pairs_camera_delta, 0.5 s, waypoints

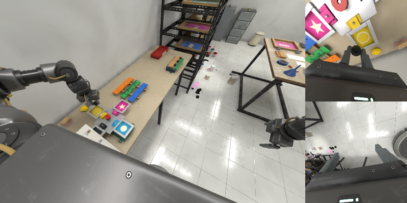R 590 174 531, 24 39 89, -48 84 -25, 110. L -395 10 701, -7 47 88, -97 18 -17, 29. Base. Head 20 52. Camera 728, 0 -62 -78

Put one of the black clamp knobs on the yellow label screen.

R: position x=+0 y=+0 z=+0 | L: position x=+33 y=+61 z=+11 rotation rx=-11.0 ry=+11.4 rz=+10.2 grip=-29 | head pan=-0.1 tilt=+0.0
